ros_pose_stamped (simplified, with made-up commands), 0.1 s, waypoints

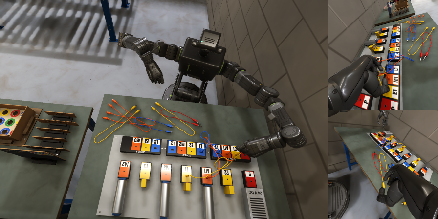R 421 -202 985, -19 18 -96, 70 71 0, 12, tips 17 28 106, 17 66 108, 6 44 74, -10 40 66, -21 39 59. L 660 324 984, -19 -18 -96, -71 71 0, 12, tips 17 -27 107, 18 -66 108, 7 -44 74, -10 -40 66, -21 -39 59. Base. Camera 1013 -36 1742, -47 -9 -88, -32 94 8
right_pose: {position: {x: 0.4214, y: -0.2018, z: 0.9851}, orientation: {x: -0.378, y: -0.916, z: -0.049, w: 0.124}}
right_gripper: {position: 0.0123}
right_thumb: {thumb_x: 0.0174, thumb_y: 0.0278, thumb_z: 0.1064}
right_index: {index_x: 0.0173, index_y: 0.0665, index_z: 0.1078}
right_middle: {middle_x: 0.0059, middle_y: 0.0436, middle_z: 0.0740}
right_ring: {ring_x: -0.0096, ring_y: 0.0398, ring_z: 0.0662}
right_little: {little_x: -0.0210, little_y: 0.0388, little_z: 0.0594}
left_pose: {position: {x: 0.6599, y: 0.3240, z: 0.9835}, orientation: {x: 0.378, y: -0.916, z: 0.049, w: 0.123}}
left_gripper: {position: 0.0125}
left_thumb: {thumb_x: 0.0175, thumb_y: -0.0275, thumb_z: 0.1068}
left_index: {index_x: 0.0175, index_y: -0.0663, index_z: 0.1078}
left_middle: {middle_x: 0.0065, middle_y: -0.0436, middle_z: 0.0741}
left_ring: {ring_x: -0.0100, ring_y: -0.0398, ring_z: 0.0664}
left_little: {little_x: -0.0211, little_y: -0.0390, little_z: 0.0591}
base: {forward: 0.0000, left: 0.0000, turn_left: 0.000}

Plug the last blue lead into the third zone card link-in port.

right_pose: {position: {x: 0.4209, y: -0.2018, z: 0.9853}, orientation: {x: -0.374, y: -0.918, z: -0.049, w: 0.123}}
right_gripper: {position: 0.0132}
right_thumb: {thumb_x: 0.0172, thumb_y: 0.0273, thumb_z: 0.1064}
right_index: {index_x: 0.0174, index_y: 0.0665, index_z: 0.1075}
right_middle: {middle_x: 0.0053, middle_y: 0.0434, middle_z: 0.0747}
right_ring: {ring_x: -0.0095, ring_y: 0.0407, ring_z: 0.0653}
right_little: {little_x: -0.0214, little_y: 0.0397, little_z: 0.0587}
left_pose: {position: {x: 0.6594, y: 0.3239, z: 0.9840}, orientation: {x: 0.378, y: -0.916, z: 0.049, w: 0.122}}
left_gripper: {position: 0.0127}
left_thumb: {thumb_x: 0.0176, thumb_y: -0.0272, thumb_z: 0.1068}
left_index: {index_x: 0.0178, index_y: -0.0663, index_z: 0.1075}
left_middle: {middle_x: 0.0066, middle_y: -0.0437, middle_z: 0.0742}
left_ring: {ring_x: -0.0103, ring_y: -0.0403, ring_z: 0.0656}
left_little: {little_x: -0.0208, little_y: -0.0389, little_z: 0.0592}
base: {forward: 0.0062, left: 0.0449, turn_left: -0.001}
